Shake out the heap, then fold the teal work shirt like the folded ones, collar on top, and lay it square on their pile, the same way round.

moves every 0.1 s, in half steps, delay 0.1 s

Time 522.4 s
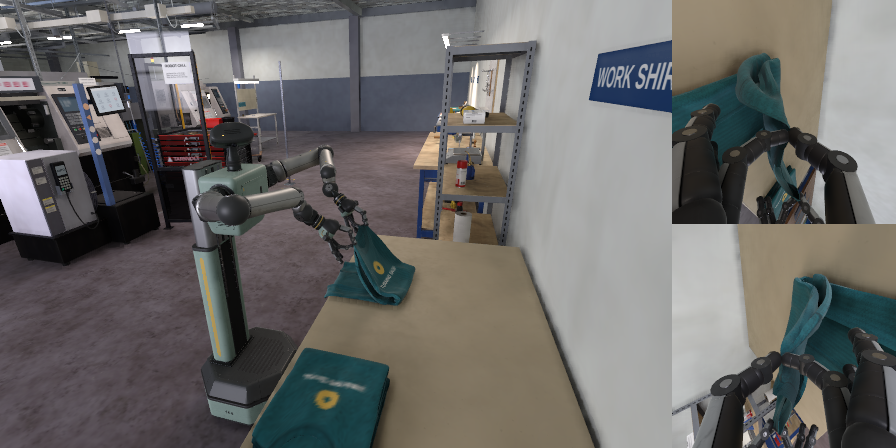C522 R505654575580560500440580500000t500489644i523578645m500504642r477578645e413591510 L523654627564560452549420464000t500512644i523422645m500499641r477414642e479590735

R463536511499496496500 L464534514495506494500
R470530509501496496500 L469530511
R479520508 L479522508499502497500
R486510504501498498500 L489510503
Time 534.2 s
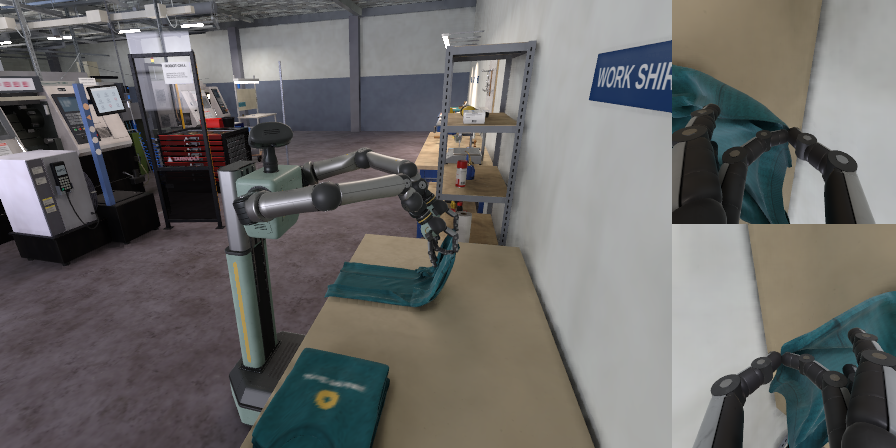C522 R598648543562576480428565524000t500489644i523578645m500505643r477578645e486586527 L616648596562576481573435476000t500511644i523422645m500499641r477414642e530583671

R470498509 L470496509 B514500500
R470500509 L471498512 B515500500
R470500509 L469498511 B515500500
R470498509 L470498509 B515500500
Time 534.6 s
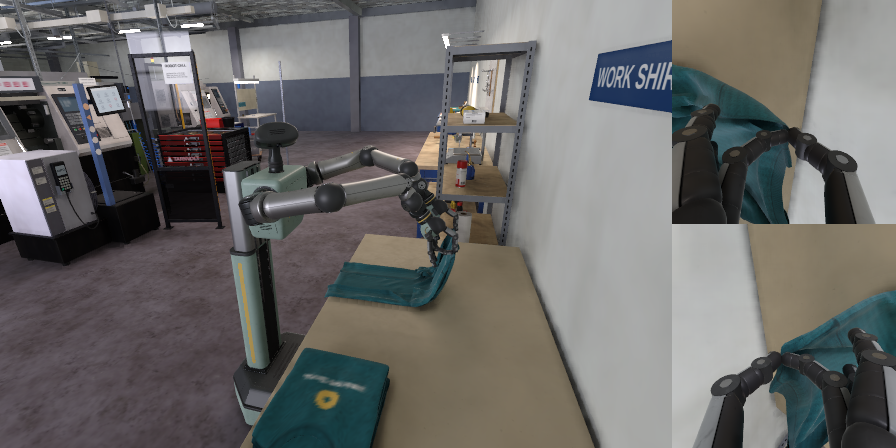C522 R598648543562576480428565524000t500489644i523578645m500504643r477578645e488586523 L616648596562576481573435476000t500511644i523422645m500499641r477414642e534582673

R469498511 L467498511 B516500500
R469498511 L467498511 B516500500
R468498509 L469498511 B517500500
R467498511 L467498511 B517500500
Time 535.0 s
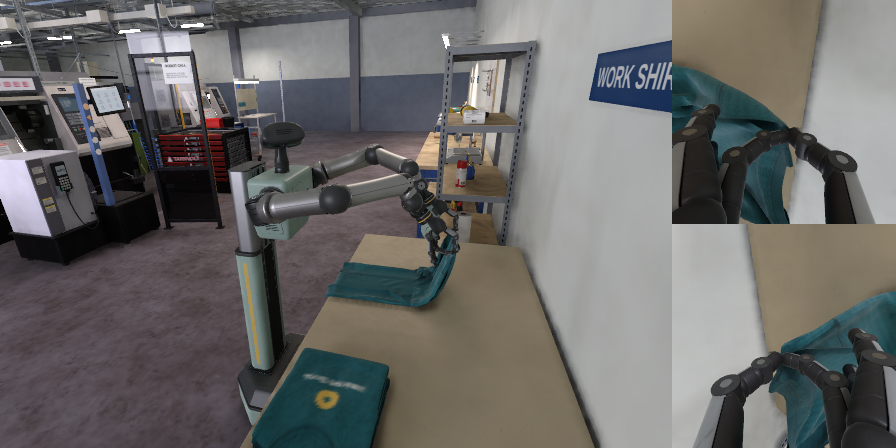C522 R598648543562576480428565524000t500489644i523578645m500504643r477578645e492585517 L616648596562576480573435476000t500511644i523422645m500499641r477414642e541581676

R467498511 L467498512 B517500500
R465498510 L465498510 B517500500
R465498512 L465498510 B517500500
R465498512 L465498512 B517500500
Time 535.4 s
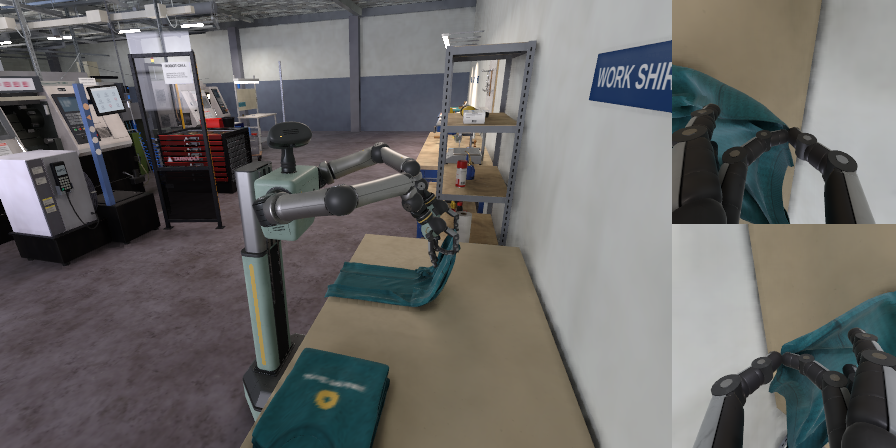C522 R598648543562576480428565524000t500489644i523578645m500504643r477578645e497584512 L616648595562576480573435476000t500511644i523422645m500499641r477414642e548580678

R468500515 L467500512 B517500500
R469500513 L469500513 B517500500
R467498511t500529482m500468477 L467498511 B518500500
R467498511e494490498 L465498510 B518500500
